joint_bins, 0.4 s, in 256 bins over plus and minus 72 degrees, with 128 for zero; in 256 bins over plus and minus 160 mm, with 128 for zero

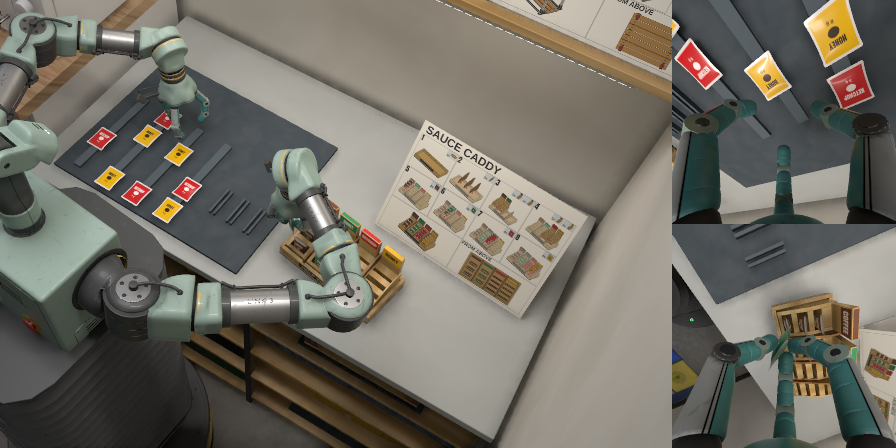R joints 82 53 -75 117 -132 111 -107, 471 -243 174, 14 8 -99, 68 -74 3, 12, tips 0 -16 147, 10 8 145, -9 8 145. L joints 91 32 -102 80 -106 87 110, 573 172 95, -2 -14 -99, 0 99 -14, 68, tips 0 41 147, 37 -21 147, -36 -21 146. Torso joints 345. Base. Camera -289 -754 1575, 48 26 -84, 58 -81 9

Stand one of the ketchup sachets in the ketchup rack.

143 118 101 102 123 129 65 0 128 128 128 128 128 128 128 128 128 127 130 126 121 126 128 123 77 128 122 127 121 132 126 133 131 127 126 128 128 128
